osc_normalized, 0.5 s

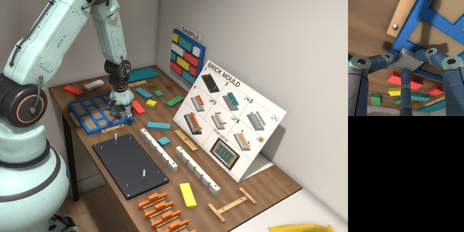R 398 192 35, 17 12 -98, 1 99 12, 32, tips 0 -21 146, 22 13 146, -22 12 146. Base. Camera -111 -809 844, 50 64 -58, 83 -56 9

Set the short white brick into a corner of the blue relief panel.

[0.000, 0.000, 0.000, 0.000, 0.000, 0.000, 0.28, 0.000, -0.091, 0.006, 0.053, 0.027, 0.001, -0.033, 0.021, 0.002, 0.000, 0.000, 0.000]
